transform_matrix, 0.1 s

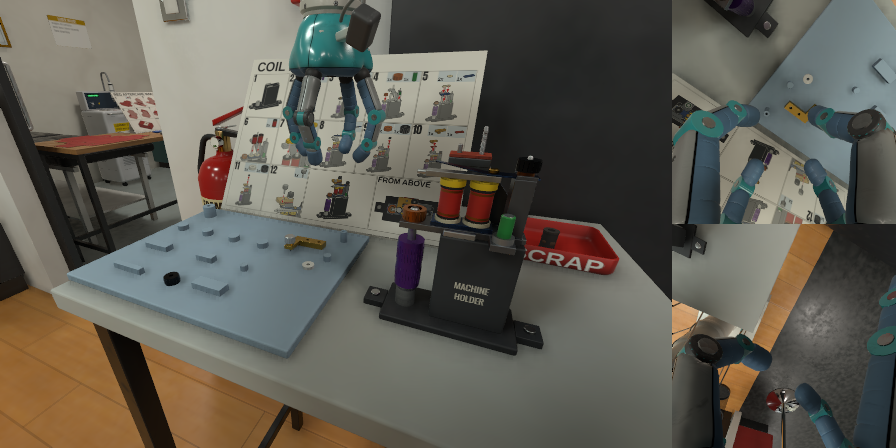R 403 -240 245, 0 -1 -100, -34 -94 1, 30, tips 0 -21 111, 94 0 111, 0 22 111, -93 0 111. L 490 173 151, 0 1 -100, -100 10 0, 55, tips 0 34 123, 34 0 123, 0 -34 123, -34 0 123. Base. Head 22 24. Camera 162 35 215, 85 34 -41, 37 -93 0
right matrix: 0.941 -0.337 -0.002 0.403 -0.337 -0.941 -0.005 -0.240 0.000 0.005 -1.000 0.245; gripper: 0.030; thumb: 0.000 -0.021 0.111; index: 0.094 0.000 0.111; middle: 0.000 0.022 0.111; ring: -0.093 0.000 0.111
left matrix: -0.098 -0.995 0.004 0.490 -0.995 0.098 0.006 0.173 -0.006 -0.004 -1.000 0.151; gripper: 0.055; thumb: 0.000 0.034 0.123; index: 0.034 0.000 0.123; middle: 0.000 -0.034 0.123; ring: -0.034 0.000 0.123
base: 0.000 0.000 0.000
head: 0.384 0.420

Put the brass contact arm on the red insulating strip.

right matrix: 0.941 -0.337 -0.002 0.403 -0.337 -0.941 -0.006 -0.240 0.000 0.006 -1.000 0.244; thumb: 0.000 -0.022 0.111; index: 0.097 0.000 0.108; ring: -0.097 0.000 0.108
left matrix: -0.053 -0.999 0.003 0.499 -0.999 0.053 -0.004 0.202 0.003 -0.004 -1.000 0.105
